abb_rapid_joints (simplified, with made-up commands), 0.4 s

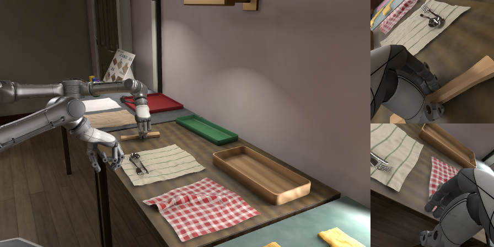R joints 14 97 0 109 -94 67 -154, 520 -439 138, 0 0 -100, 100 0 0, 32, tips 15 27 135, 25 75 135, 6 74 135, -11 44 71. L joints 76 34 -55 62 108 -75 -54, 756 81 18, 0 -3 -100, 2 100 -3, 18, tips 16 -32 134, 26 -66 136, 7 -67 135, -11 -43 69. Torso joints 548. Base. Camera 426 -1424 626, 33 88 -34, 94 -35 1
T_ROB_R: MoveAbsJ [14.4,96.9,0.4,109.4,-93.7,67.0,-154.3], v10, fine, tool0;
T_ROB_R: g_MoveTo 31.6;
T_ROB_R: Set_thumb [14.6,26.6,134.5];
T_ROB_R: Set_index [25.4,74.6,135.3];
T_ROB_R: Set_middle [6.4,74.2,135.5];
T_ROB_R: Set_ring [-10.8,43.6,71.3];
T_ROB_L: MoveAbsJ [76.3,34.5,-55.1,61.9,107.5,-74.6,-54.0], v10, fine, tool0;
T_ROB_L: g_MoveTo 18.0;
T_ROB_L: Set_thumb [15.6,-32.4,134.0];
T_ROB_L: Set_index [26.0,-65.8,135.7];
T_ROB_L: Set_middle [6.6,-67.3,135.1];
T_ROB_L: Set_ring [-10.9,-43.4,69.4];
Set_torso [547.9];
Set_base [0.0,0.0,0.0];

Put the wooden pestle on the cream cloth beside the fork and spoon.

T_ROB_R: MoveAbsJ [14.2,96.9,0.5,109.5,-93.7,66.9,-154.3], v10, fine, tool0;
T_ROB_R: Set_thumb [14.2,26.8,134.5];
T_ROB_R: Set_index [25.5,74.8,135.9];
T_ROB_R: Set_middle [6.4,74.3,135.5];
T_ROB_R: Set_ring [-10.9,43.6,72.0];
T_ROB_L: MoveAbsJ [79.3,35.7,-55.5,62.1,109.6,-76.2,-52.6], v100, fine, tool0;
T_ROB_L: g_MoveTo 2.6;
T_ROB_L: Set_thumb [17.4,-46.6,131.1];
T_ROB_L: Set_index [24.6,-58.4,133.5];
T_ROB_L: Set_middle [6.2,-63.2,133.0];
T_ROB_L: Set_ring [-10.9,-43.4,65.4];
Set_torso [549.0];
